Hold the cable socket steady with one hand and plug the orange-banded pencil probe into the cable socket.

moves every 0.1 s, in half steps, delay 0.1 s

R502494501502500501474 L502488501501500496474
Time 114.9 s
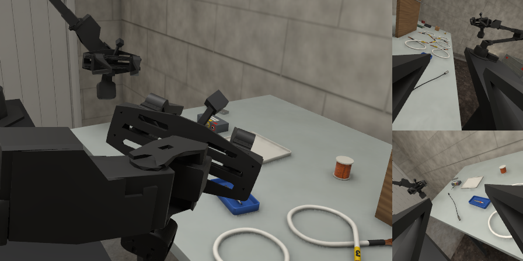C523 R507552366522516596595519475066 L460574490539507408409492460066

R505496510499498497500 L506484494504500495500
R509500524495494496500 L514478482511502491500
R520514549487488496500 L530484461521508492500
R532526576477482492500 L544498443531512495500
R541538600469476492500 L556504426537516497500
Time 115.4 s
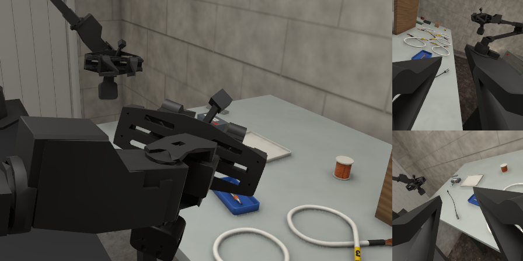C523 R509555371518521596597514479040 L463576486536515408407494463040

R546546614463472490500 L564506414542518499500
R548550621461470489500 L568508409544520500500
R551554620461470489500 L571512407544520500500
R551554620461470489500 L570514409545520498500
R547552619461468489500 L571516407545520498500
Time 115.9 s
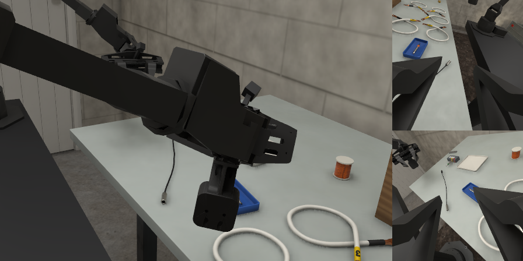C523 R516564390503543590600506494040 L473579471525539411404500473040

R545552618461468489500 L569516407545520498500
R542554615462468487500 L569516407545522498500
R540556614462466487500 L564518407545522498500
R542560615460466487500 L560520406544522500500
R540564614460466487500 L554528406544522500500
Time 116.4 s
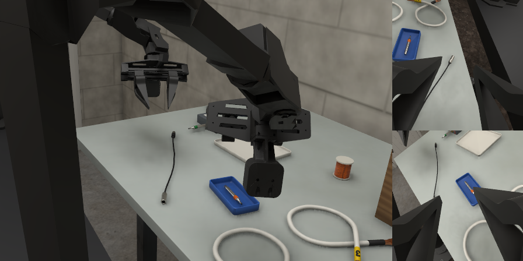C523 R525576412489566575599501514040 L486584454512565425401503487040

R534570612461466485500 L547538408544524500500
R523580602463468486500 L538550418544524500500
R510590592465468486500 L526562428542522499500
R500584571470474488500 L515560442534518499500
R495566553482482492500 L510548457524512497500
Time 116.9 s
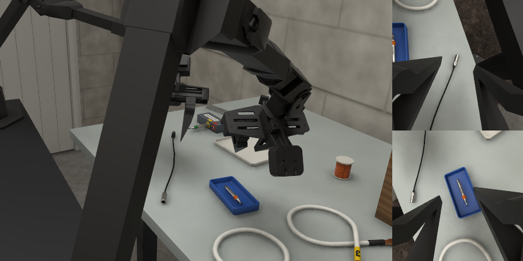C523 R530593431482584551594500534040 L493595439500584446400501502040

R496538537492490493500 L508528471
R498514525
hold
hold
R503488509503500499481 L506486494497500495484
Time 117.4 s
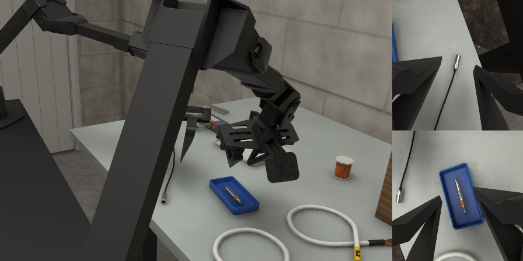C523 R529602435481588543591500540040 L494602435498589454400500506040

R500498506 L503498492499500497500
R495512503502496501500 L499516491
R493528502502494501500 L494538487498502499500
R493548502502492501500 L490558486
R495558503503492499500 L490570486
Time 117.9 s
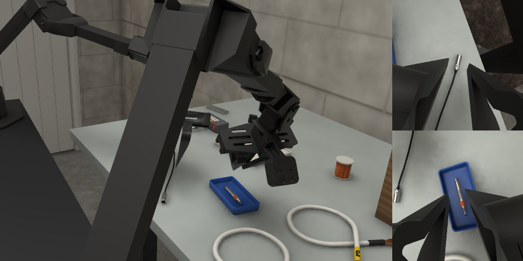C523 R528605435480588542591500542021 L493606434498589454400501506024

R494560504 L492570487
R496550505 L493560489
R496538505500498500500 L494544492
R497522503 L496524492
R497508503
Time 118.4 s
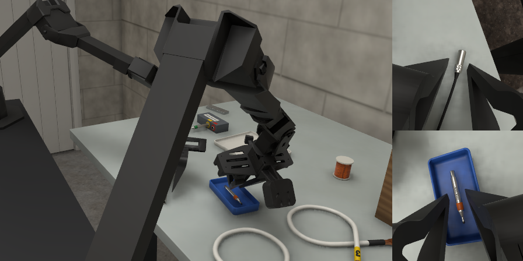C523 R528616436479588542589500545021 L492619433497589454400500507024

hold
hold
R498494514504500499500 L502494486
R498498520505502497496 L503494478497498497496
R496504518504500499500 L501500477
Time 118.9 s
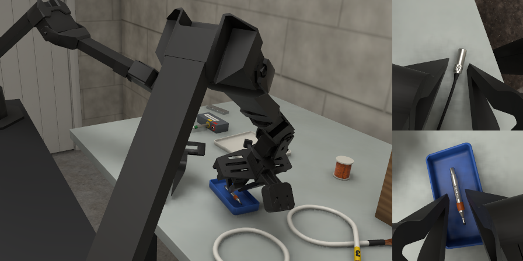C523 R527618435478589541589501545021 L491621433497589454400500507024

R496508513 L500502481497500497500
R499502510 L499502489
R499498508503500499483 L499502491498502499480
R500494506503500499500
hold
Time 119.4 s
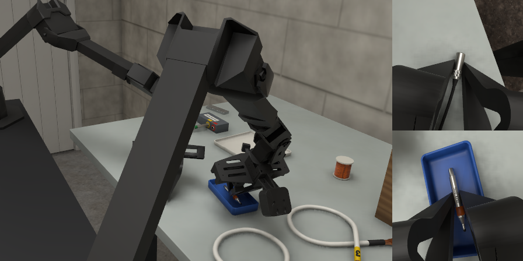C523 R526620436478588542589501545008 L491622431498588453400501506010

hold
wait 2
R500488506 L498494493
R504452514506500496500 L505464491497500495500
R505412516510500495500 L511434491496500488500
R495384503508504503500 L511422491497496482500
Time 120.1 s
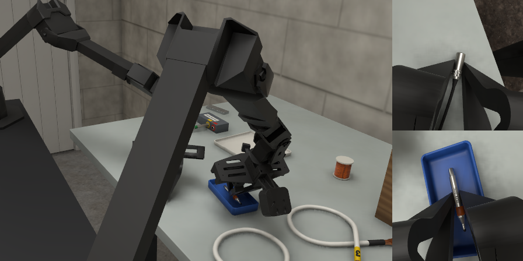C523 R526620436478588541589501545008 L491622431498588453400501506010

R482364486507510511500 L513418494497490476500
R457374465504518518500 L515410492497482465500
R435408441500522525500 L519408494497478459500
R419440427498524531500 L523408495496476454500
R408460421497524535500 L527408496497474453500
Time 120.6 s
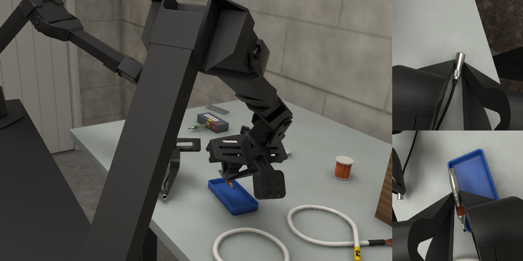C523 R521608431473587541592511538008 L491619431509589455401510499010

R406472427497524535500 L532412500495474452500
R409480443496524530500 L535416503496476454500
R430492477496520524500 L533420502496482461500
R455500508499514516500 L527426501496486467500
R478496522 L520430496
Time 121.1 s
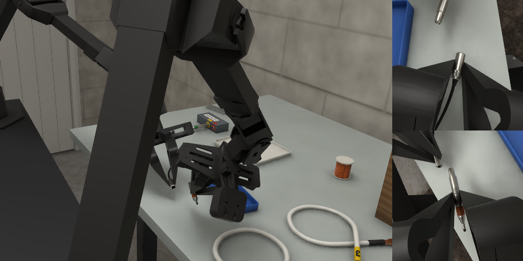C523 R504609417459583539591535522008 L495613433537584460407533484010

hold
hold
hold
R504494514503494499500 L510450495495500490500
R506498515503486499500 L509460497496498492500
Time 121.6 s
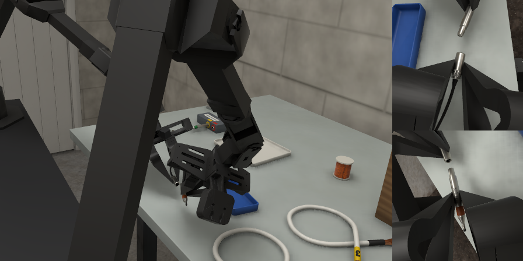C523 R501610418457581540590538519008 L497612433543582462410538481010

R506502515503478499500 L509464497
R504502514503476499500
R501500515 L509464497
R497494516 L509464497496500494500
R496490518
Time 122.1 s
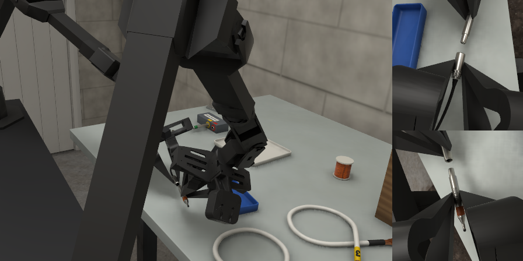C523 R501612419453581534588538529008 L497612433543582462410539480010

R496488518
R497488516
hold
hold
hold
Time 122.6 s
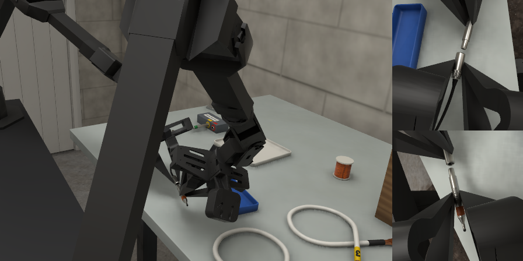C523 R500612420453581534587538530008 L497612433543581461410539480010

R503488511
R504488514
R503488518
R501488517
R501488517
R499488516
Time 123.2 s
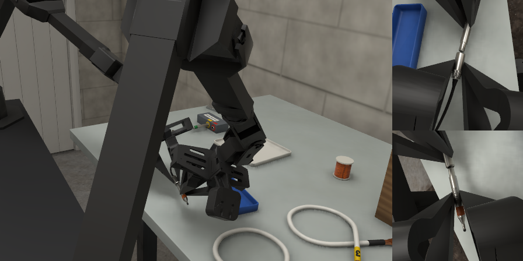C523 R500612421453581534587538530008 L497612433543581461410539480010

R499490516
L508464496
R497488516 L505464491
R494486517504498501500 L503462484496502492500
hold
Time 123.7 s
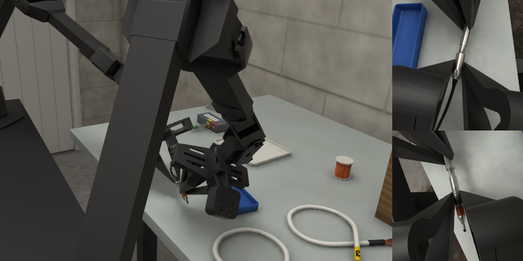C523 R500612422453582534587538530008 L497612433543581461410539480010

hold
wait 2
R494484517504498499500 L504460482
R494484519503496499500 L504458480494502492500
R491482522 L502456473
R487480525504496501500 L500454468494504492500
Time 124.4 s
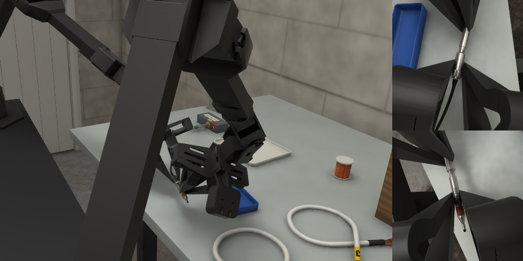C523 R500612423452582533587538531008 L497612433543582462410539480010

R484480529 L497452463492504491500
R481478532 L495450458492506491500
R479476533508498501500 L493448451
R476474534510498501500 L492448447490506491500
R479474533 L494448449
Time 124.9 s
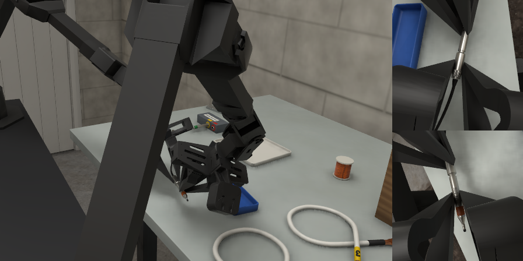C523 R500612424452582531586539532008 L497612433543581461410539481010

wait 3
R489470522508500501500 L499452466492504491500
R498468514509500499500 L506458481494502492500
R504464508 L511462493496500492500
R509462503508500496500 L515464505497498495500
R509460503 L515464507
hold
L516466508
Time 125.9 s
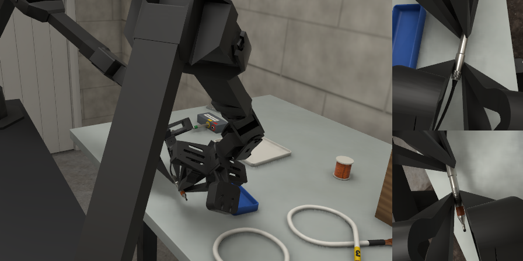C523 R500612424452582531586539532008 L497612433543582461410538480010

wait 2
R506468506507502498522 L514464502496498492500
R503472509507500498500 L513464500
R503474509
R503470509
R510456508511502497500
R520436502518506496500
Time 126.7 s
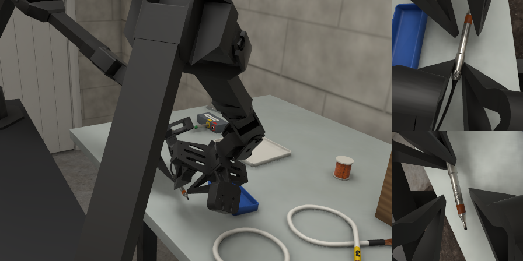C523 R500612424452582531586538532030 L497612433543581461410539480010

R531412489527510494500
R539390477534512492500 L508466494496500494500
R539384458537514491500 L508480494496500501500
R531386443539516492500 L511494493495500509500
R523392432539518492500 L511504491493500521500
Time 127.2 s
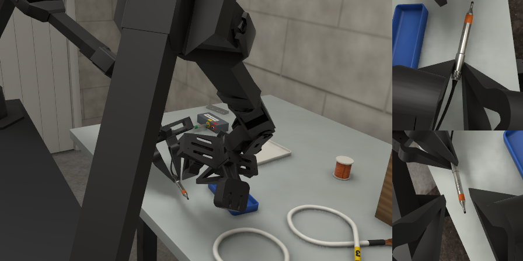C523 R504603420455579542588533533030 L497612433543581461410538480010

R514398427539518492500 L510514489490500530500
R509414435532516492500 L508516488488500536500
R506430449525512494500 L508516488487498540500
R504448468518508496500 L507516492487500538500
L506514494489500534500
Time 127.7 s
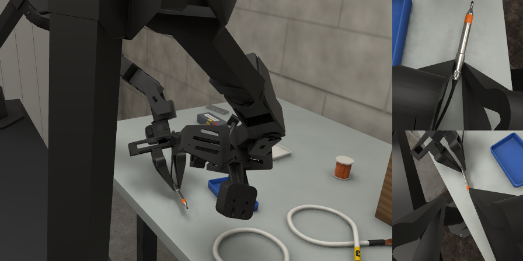C523 R507589407462570561592524530030 L497618431523587456403515479010

L505514497492500523500
L504510499
L504504499
L505500497
L504502499498500499500
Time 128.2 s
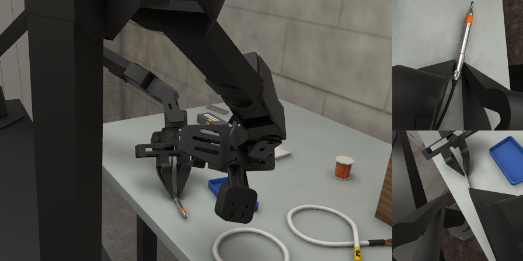C523 R507588405463568563593524529030 L497622431511588453402501478010

hold
hold
L504496495500500500518
L503492491501502498500
L509492492
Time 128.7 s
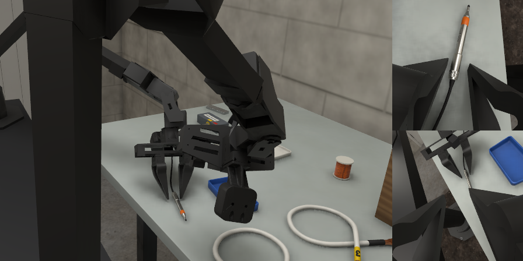C523 R507588405463568563593524529030 L496621431510588453402500479027

L509486492
L511456499497500495500
L513418506494498492500
L510386516489500488500
L506356527482500486500
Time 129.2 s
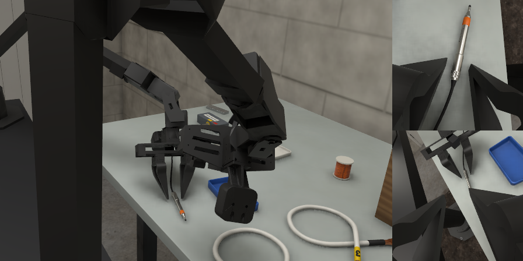C523 R507588405463568563593524529030 L496620432510588453402499479028

L501334540472500482500
L496334551466500482500
L493342561461500483500
L491350565461500485500
L492368556466498487500
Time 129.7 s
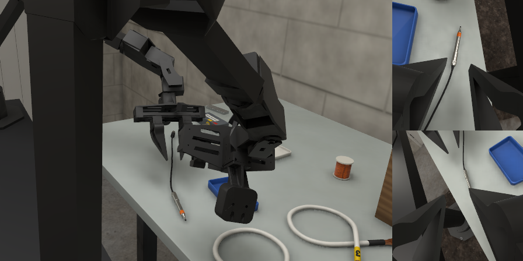C523 R507588405463568563593524529030 L494602440513578439402502480028

L494386544475498487500
L498410527
hold
hold
hold
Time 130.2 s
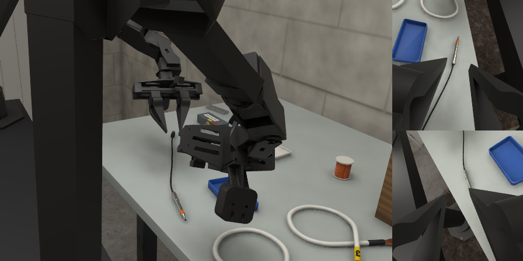C523 R507588405463568563593524529030 L493593447515571431402501479028

L501446498495500490500
hold
hold
hold
L504446501
hold
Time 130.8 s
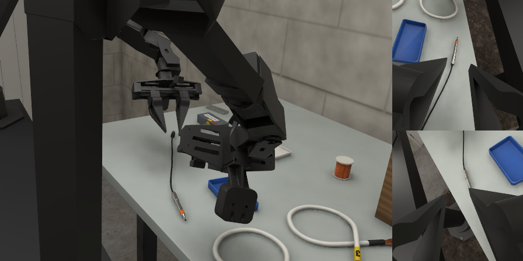C523 R507588405463568563593524529030 L493592447515570430402501479028

hold
hold
hold
hold
hold
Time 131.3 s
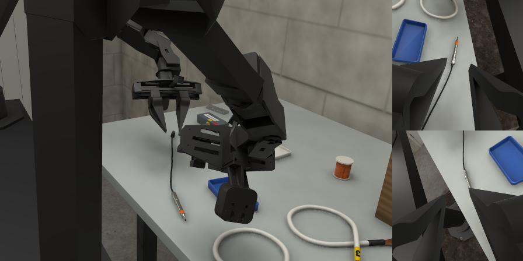C523 R507588405463568563593524529030 L493592447515570430402501479028

done
